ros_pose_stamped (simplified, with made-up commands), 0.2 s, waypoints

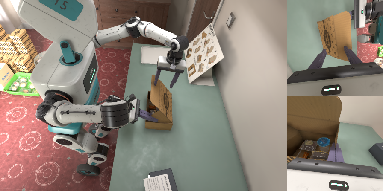R 489 -98 103, 88 0 -48, 0 -100 -1, 1. L 513 40 246, -11 1 -99, -99 0 11, 77. Base. Camera 418 -590 927, -1 62 -78, 100 8 5
right_pose: {position: {x: 0.4893, y: -0.0983, z: 0.1029}, orientation: {x: -0.860, y: 0.004, z: -0.509, w: 0.001}}
right_gripper: {position: 0.0011}
left_pose: {position: {x: 0.5135, y: 0.0403, z: 0.2459}, orientation: {x: 0.707, y: -0.705, z: -0.042, w: 0.038}}
left_gripper: {position: 0.0774}
base: {forward: 0.0000, left: 0.0000, turn_left: 0.000}

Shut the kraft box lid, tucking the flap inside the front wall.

right_pose: {position: {x: 0.4896, y: -0.0985, z: 0.1020}, orientation: {x: -0.863, y: 0.004, z: -0.506, w: 0.001}}
right_gripper: {position: 0.0000}
left_pose: {position: {x: 0.4983, y: 0.0357, z: 0.2225}, orientation: {x: 0.709, y: -0.704, z: -0.038, w: 0.038}}
left_gripper: {position: 0.0775}
